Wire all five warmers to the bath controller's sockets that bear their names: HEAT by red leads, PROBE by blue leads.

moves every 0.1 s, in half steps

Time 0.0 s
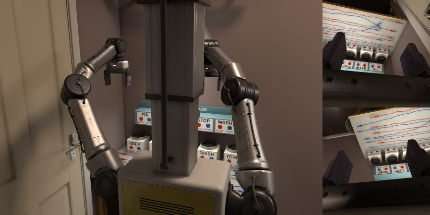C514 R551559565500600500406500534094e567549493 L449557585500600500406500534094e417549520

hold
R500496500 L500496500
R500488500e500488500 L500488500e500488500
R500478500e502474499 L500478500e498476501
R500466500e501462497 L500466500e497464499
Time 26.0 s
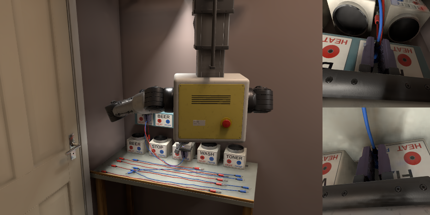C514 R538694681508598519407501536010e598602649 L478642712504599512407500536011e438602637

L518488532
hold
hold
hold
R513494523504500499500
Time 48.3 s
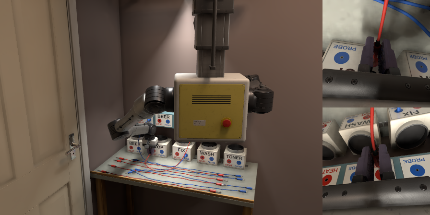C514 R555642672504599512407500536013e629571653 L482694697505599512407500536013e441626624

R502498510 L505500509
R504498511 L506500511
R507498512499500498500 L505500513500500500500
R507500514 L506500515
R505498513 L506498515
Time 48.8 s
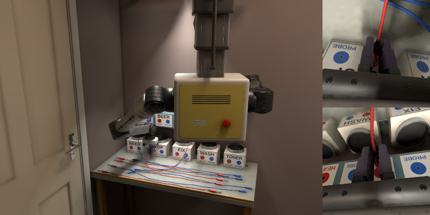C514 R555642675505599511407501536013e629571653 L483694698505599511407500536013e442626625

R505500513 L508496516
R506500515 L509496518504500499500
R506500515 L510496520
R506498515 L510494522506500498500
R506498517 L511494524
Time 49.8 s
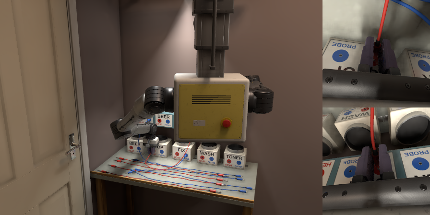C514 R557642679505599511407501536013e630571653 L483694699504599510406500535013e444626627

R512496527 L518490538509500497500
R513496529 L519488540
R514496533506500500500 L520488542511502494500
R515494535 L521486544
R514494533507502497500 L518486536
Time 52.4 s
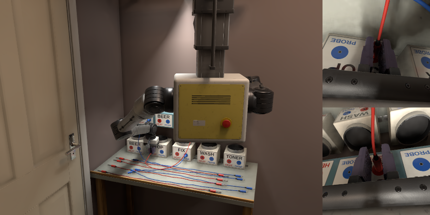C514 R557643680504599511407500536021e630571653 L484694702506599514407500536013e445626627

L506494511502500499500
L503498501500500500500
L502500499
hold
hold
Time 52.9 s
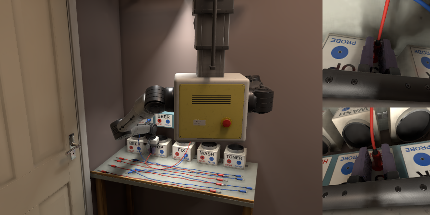C514 R558642681505599511407500536021e630571653 L484694702506599514407500536013e444626626

hold
hold
L501500497
R499500498
hold
hold
hold
L499500498
hold
hold
hold
L500500500
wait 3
L500500500500500500510
L500500500500500500508
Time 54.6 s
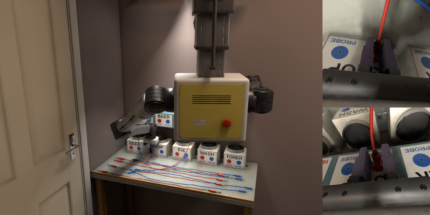C514 R558642681505599511407500536021e630571653 L484694702506599514407500536013e444626626

hold
hold
hold
hold
L499500496
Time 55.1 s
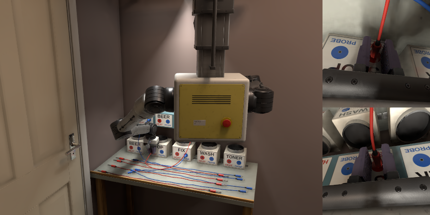C514 R558642681505599511407500536021e630571653 L484694702506599514407500536021e444626626

L496500489502500499500
L492500479
L491500476504498499500
L491502476506498498500
L491502476506500498500
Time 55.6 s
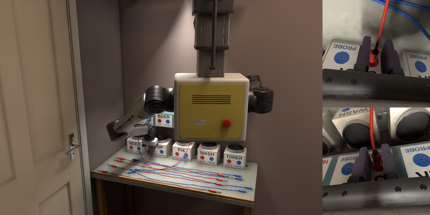C514 R558642681505599511407500536021e630571653 L482694696507598518407500536021e439626621

L493500477504500499500
L495500487
hold
hold
L500500500500500500479
hold
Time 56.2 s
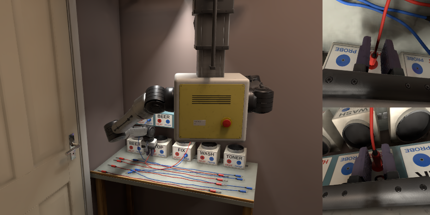C514 R558642681505599511407500536021e630571653 L481694694507598519406500535021e436626619

hold
hold
hold
hold
hold
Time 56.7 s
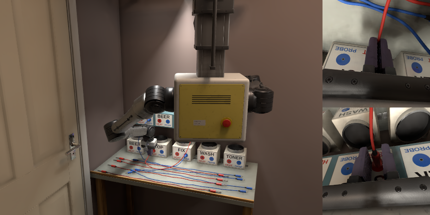C514 R558642681505599511407500536021e630571653 L481694694507598519406500535003e436626618

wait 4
L501504497
L501504497502500499500
L503502501
L504500505
L506498511501500497500
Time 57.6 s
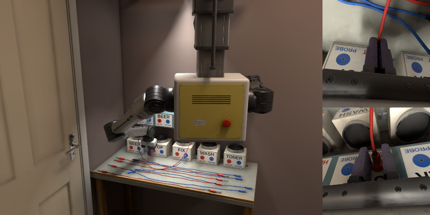C514 R558642681505599511407500536021e630571653 L481694694507598520406500535004e436626618

L507498514
L508496516504502499500
L510496520
L513494523506500498500
L514494525
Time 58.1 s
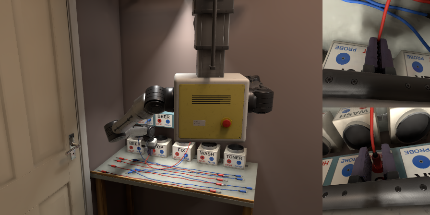C514 R557642680504599511407500536021e630571653 L481694695507598520406500535004e437626619

L515492529
L516490530507502495500
L516490530
R502498506 L515490529
L515490529507500497500
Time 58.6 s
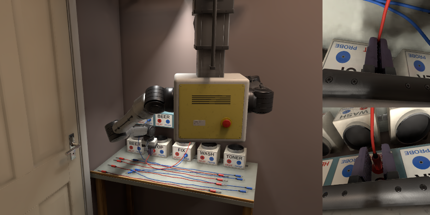C514 R557643680504599511407500536021e630571653 L482694696508598520407500536003e438626620

hold
L515490529
hold
L514492525
L506496511504500499500
L499498496500500500518
L499500496
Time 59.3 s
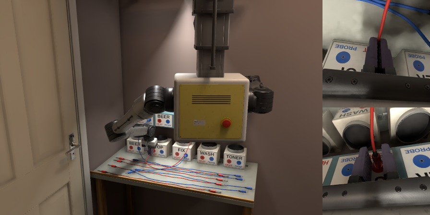C514 R558642681505599511407500536021e630571653 L482694695507598520407500536003e437626619

hold
hold
hold
hold
R499498498 L499498498
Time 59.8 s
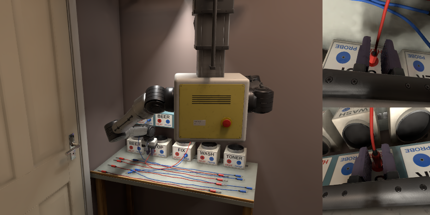C514 R558642681505599511407500536021e630571653 L482694695508598520407500536021e437626619

R498492494 L497492493
R494484489 L494482483
R490470480 L485470465
R489460470 L478460446
R496462461500506500500 L471454428500498500500
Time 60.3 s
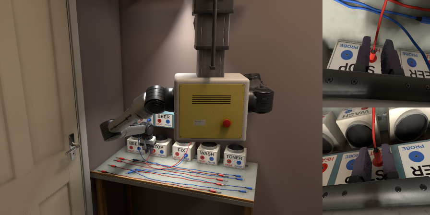C514 R556636677504599511407500536021e630568653 L479688688508598520407500536021e430623614

R508476459500514500500 L467454416500496500500
R526504460500526500500 L467464423500486500500
R542530465499536498500 L471476440497476499500
R556550468497542499500 L477490466497464499500
R560560473498544501500 L479502484500454500500e491494486
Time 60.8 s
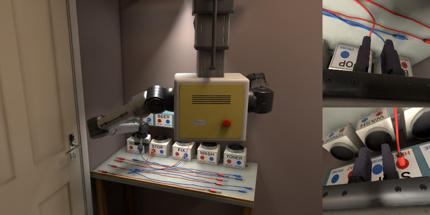C514 R564639667508599510418501558021e638569651 L471679671504598521402500520021e417615602

R563562474500544500500 L481508494500448500500
R562562472500546500500 L480510497500444500500
R560562473500546500500 L482510498500444500500
R562564472500546500500 L483510496500444500500
R562562472500544500500 L482510498500446500500
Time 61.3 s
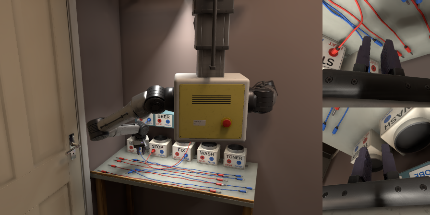C514 R580655660510599506449500586021e650579646 L466682670494598520404500471021e418617600

R562562472500544500500 L482510498500446500500
R560562473500546500500e543534471 L482510498500444500500
R560562473500546500500 L482510496500444500500
R560560473501546497500 L482510496500444500500
R562562472499546498500 L482510498500446500500
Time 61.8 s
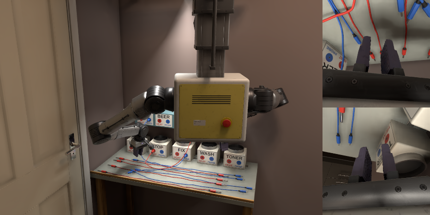C514 R595670654512599502484500599021e662589638 L462684670486598516427500432021e420622599

R560562473500544500500 L485512501500448500500
R560560473500544500500 L490514508500454500500e516516509
R557556475502542499500 L498518518498464501500
R549550477502536499500 L504518528500476500500
R535536485500526500500 L509516531500488500500
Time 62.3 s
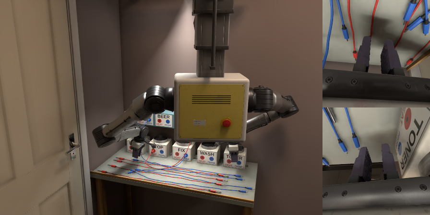C514 R610686647512599497523500597021e672598627 L459688672481598508460500408021e426627601

R522522490500516500500 L507512525500496500500
R509510497500508500500 L504506516
hold
hold
hold
hold
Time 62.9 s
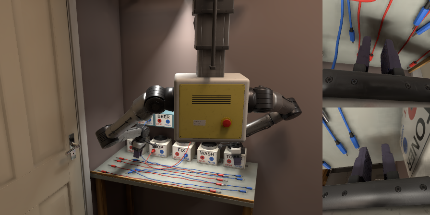C514 R614690645512599496534500594021e673600625 L461690676481598507463500407021e429629604

hold
R501498502 L502500499
R501498504
hold
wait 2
R498508490 L495510510
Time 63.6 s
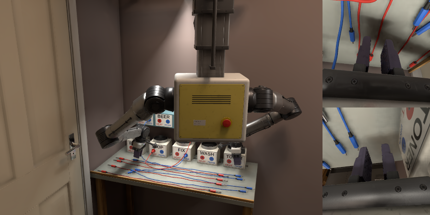C514 R614690645512599496533500594021e674599625 L461690676481598507463500407021e429629604

R495516481500502500500 L491520521
R490528467 L487532533500498500500
R486536458501502502500 L484538544
R485540454501502502500e490528495 L488536554
R487540460500504500500 L494528553
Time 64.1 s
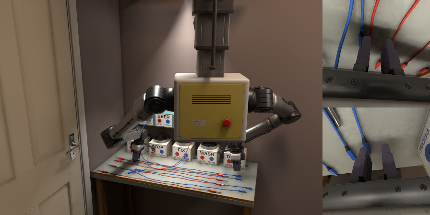C514 R612697637511599496535500594021e672605623 L458698685481598507464499407021e435632610

R491534476 L498524541
R495530487 L500522523
R499520496 L501520508
R501514497 L501514502
L500508500
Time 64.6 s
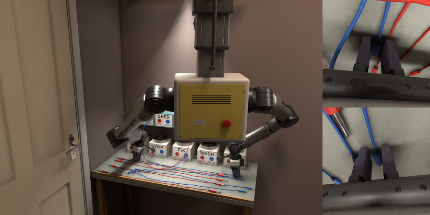C514 R610704633511599495536500593021e670610623 L458703691481598507464500407022e441634614

hold
hold
R500500500500500500479 L500504500503500501478
hold
hold
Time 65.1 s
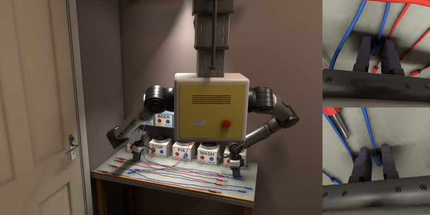C514 R610704633511599495536500593020e670610623 L458703691480598508464500407021e441634614

L500506500500500500500
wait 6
R503500501
hold
hold
R499492503 L506498500
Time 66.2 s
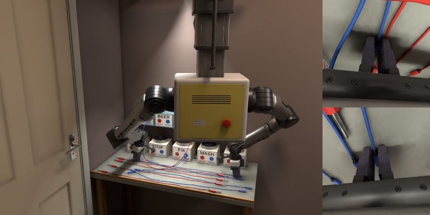C514 R610704633511599495536500593011e670610623 L457703691480598507464499407011e441634614

R493484503 L511488496
R483468506 L516472486
R472452506 L513458472
R467432504 L501450451e451478465
R466416500 L489448431e438468453
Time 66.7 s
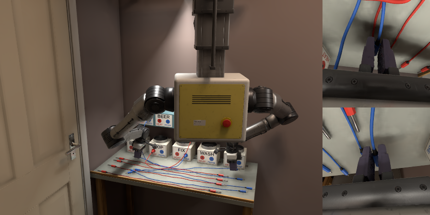C514 R605692635511599496536500593011e670606625 L460694684480598508464500407011e435631610

R463406499500494500500 L477452421500506500500
R455402506501488502500e487454533 L471458428500514500500
R445406518503480501500e469454543 L473468450497528499500
R435414533504474500500e455456551 L476478475497542499500
R426420542505468502500e443456553 L482486496500550500500
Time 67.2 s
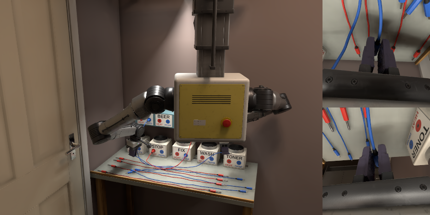C514 R591667639511599500521498598011e664595634 L453685671483598512443500418011e420621598

R422424544503464503500 L484490504500554500500
R421424546505462502500 L488490509500556500500
R422424548505464502500 L487490511500558500500
R421424546505464502500 L486492509500558500500
R421424546505462502500 L486492509500558500500
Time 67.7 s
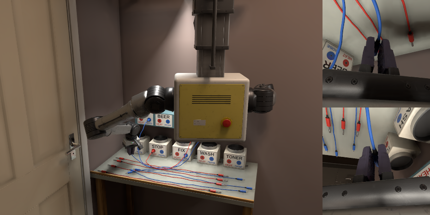C514 R572649650508599507491494599011e648582646 L450683673490598519412500452011e415614597

R419424547505462502500 L488490509500558500500
R418428550505462502500 L488490509500556500500
R416442550505462502500 L488490507500556500500
R413456552506458504500 L488492509500558500500
R405476555506456504500 L489494511500556500500
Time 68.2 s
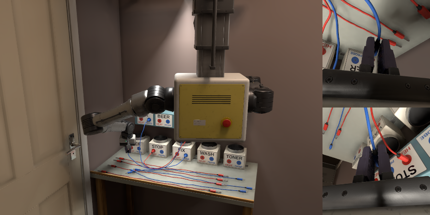C514 R548632664501599513453489587011e630572653 L447680675502598521400500508011e412608596

R400492559508454504500e415494513 L492496514500552500500
R396504560508452504500e409502508 L499504526500542500500e501498504
R396508560508452504500 L507512542500530500500e523522532
R396508560508450504500 L521524561500516500500e539538547
R398510559508452504500 L527534571e551548556
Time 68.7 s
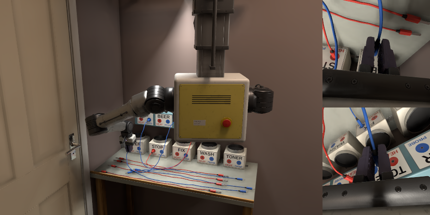C514 R521633680492598518421483558011e606573655 L449684686508598520406500535011e416611602

R409516560508456504500 L529536577e558546564
R424522558506462504500 L529536577
R451532552505472502500 L529534572
R476536545505484502500 L526532565
R496534534503492501500 L520522548
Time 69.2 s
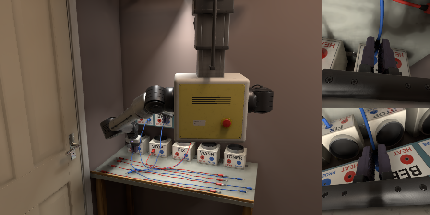C514 R507639693485597519409479535011e587580652 L456693704508598520406500535011e432621618

R504526522 L511514530
L503506514
R503506501
hold
hold
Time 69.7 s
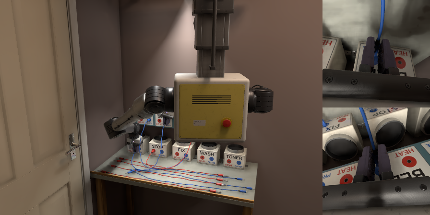C514 R507642695485597519409479535011e586582651 L457694707508598520406500535011e436623622

hold
hold
hold
hold
L500500500500502500500
R500500504 L501500504
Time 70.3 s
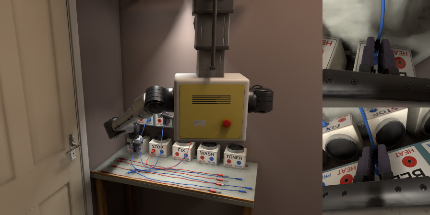C514 R507642695485597519409479535011e587582651 L457694707508598520407500536011e436623622

R499500509 L500498506
R500500511 L503496507498502501500
R501500508501502502500 L503498509
R502500510 L504498511
R504500511500500500500 L506498511
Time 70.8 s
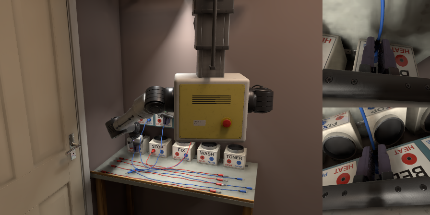C514 R508642698485597519409479536011e586583651 L458693709508598519407500537011e438623624

R503498509 L503498509502500499500
R506498511 L504498511
R507498514502500499500 L505498513
R508498516 L507496514
R507498514502502499500 L509494518504500499500
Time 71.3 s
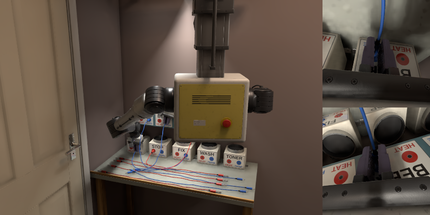C514 R508642699485597518409479535011e585583651 L458693710507598519407500536011e440623625

R508498516 L509494518
R511498519504502499500 L511494519
R513496523 L513492523506500498500
R514496525 L514492525
R515496524 L515490529507500497500
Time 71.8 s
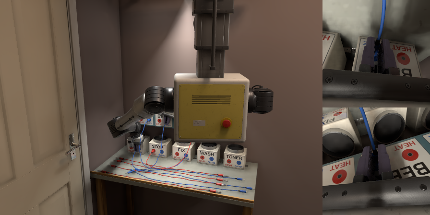C514 R509642700485597519409479535011e585583651 L458693711507598519407500536011e441623627

R517496528506502498500 L516488530
R518496532 L519488534
R521494535505504496500 L520486535509502495500
R523494538 L520486535
R526494541507504497500 L520484537
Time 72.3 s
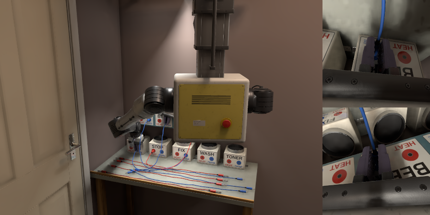C514 R509642700485597518409479535011e585583651 L459693712508598519407500536011e442623628

R528494545 L523484538509500497500
hold
hold
hold
R512496521504502499500 L510492520506500498500
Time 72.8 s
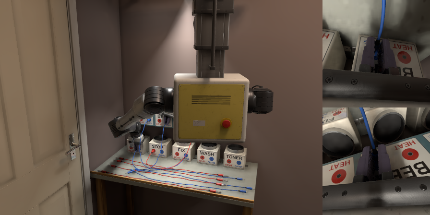C514 R509642701484597518409478535011e585583651 L459693712507598519407500536011e443623628

R501500504502500499510 L501498502502500499511
R500500500500500500500 L499500498500500500500
hold
hold
hold
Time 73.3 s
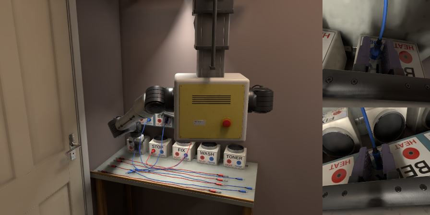C514 R509642701484597518409478535021e586583651 L459693712507598519407500536022e441623627

hold
R499498498
R499492492 L498494494
R499484485 L495484487
R494472468500502500500 L487472471
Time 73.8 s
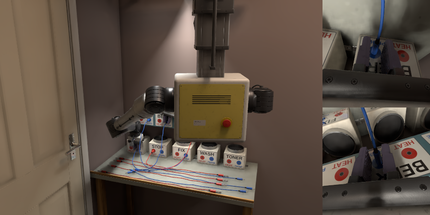C514 R509640699484597519409478535021e587582651 L458691710507598520407500536022e439622625

R494462449500504500500 L480464452
R506470430499514498500 L472458431
R522486417497524497500 L469454418e421458431
R547508408494536496500 L467456412499498498500
R565526405493546494500 L466462415499492498500
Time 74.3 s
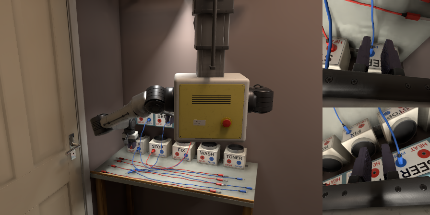C514 R515636678490598519418481554021e596576654 L450680691507598520406500535022e421614610

R578536405493552492500 L470476432497482499500
R580540406493554492500 L474488454497472499500
R581540408493554492500 L480502480497462499500
R583544409493554492500 L483512494497454499500
R586548417493554494500 L485518499497448497500
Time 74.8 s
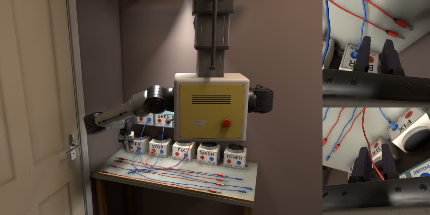C514 R535646654504599515451489586021e611579655 L444679682502598519400501504022e414609601

R590556428492556495500 L485520499497448497500
R593564442491556493500 L485518501496448500500
R597570451493554492500 L485518501496448500500
R597572457493552492500 L484518502497448499500
R597574457493552492500 L485518499497450499500
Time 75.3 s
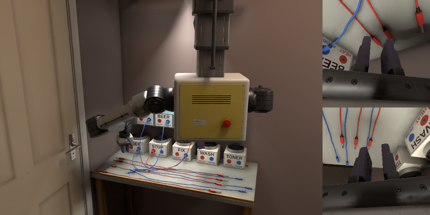C514 R560663640515599504497496600021e628591651 L440684683495599515410502457022e417614602

R596574460493552494500 L485518499497450499500
R594572465495550493500 L485518499497448499500
R583572482496542495500 L485518499496448500500
R568570500496532495500 L485518499497450499500e510510509
R547564523497518497500 L487516500497452499500
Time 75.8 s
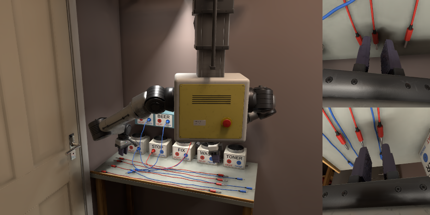C514 R581682636519598493534500594021e646603642 L436689682490599509438501421022e420618603

R531556537499508498500 L487514500497458499500
R518542536 L492508501498470501500
R512528526 L493506498498480501500
R504514511 L497504499500490500500
hold
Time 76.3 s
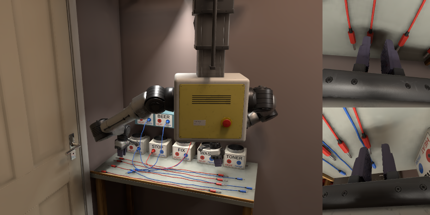C514 R585690642520598493536500593021e648607639 L435690682489599505456500410022e421620604

hold
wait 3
R498500501
hold
hold
hold
